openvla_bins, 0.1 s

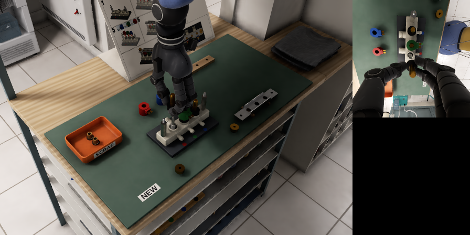R -11 -38 919, 1 73 68, 68 50 -54, 16, tips 0 -21 176, 15 17 178, -15 17 178. Base. Camera 785, 4 -69 -72

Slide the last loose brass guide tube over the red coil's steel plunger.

129 134 134 128 128 128 2 128 128 128 128 128 128 128 128 128 128 128 128
